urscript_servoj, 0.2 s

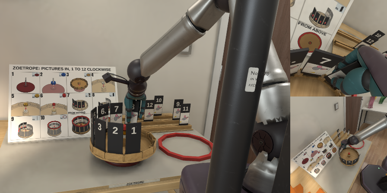R joints -24 33 19 101 -70 34 96, 519 302 118, 2 4 -100, 100 -2 2, 0, tips 15 39 125, 21 55 126, 4 53 126, -13 50 122, -28 49 109. Torso joints 667. Base. Camera -407 314 460, 96 -7 -26, -5 -100 8
servoj([-0.4252, 0.5734, 0.3395, 1.7674, -1.2245, 0.5903, 1.6778])
rq_move(255)
set_thumb([0.015, 0.039, 0.125])
set_index([0.021, 0.055, 0.126])
set_middle([0.004, 0.053, 0.126])
set_ring([-0.013, 0.050, 0.122])
set_little([-0.028, 0.049, 0.109])
set_torso([0.667])
set_base([0.000, 0.000, 0.0000])

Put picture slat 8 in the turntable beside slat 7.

servoj([-0.4514, 0.6016, 0.3360, 1.7417, -1.2228, 0.6436, 1.6580])
set_thumb([0.016, 0.049, 0.122])
set_index([0.020, 0.050, 0.124])
set_middle([0.004, 0.052, 0.125])
set_ring([-0.012, 0.048, 0.121])
